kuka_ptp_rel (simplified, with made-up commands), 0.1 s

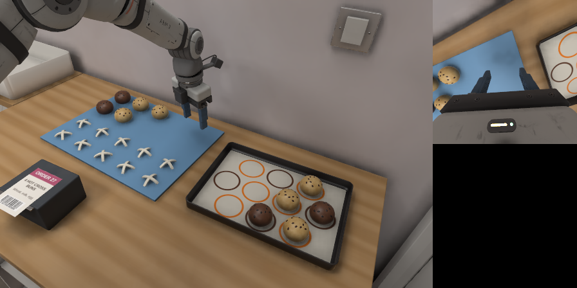R joints -3 56 68 -3 50 23, 765 26 83, 11 -4 -99, -31 -95 1, 64. Torso joints 556. Base. Camera 182 -363 558, 68 37 -63, 50 -86 4

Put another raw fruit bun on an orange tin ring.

PTP_REL {A1 -1.78, A2 1.07, A3 -2.13, A4 0.05, A5 0.57, A6 0.87}
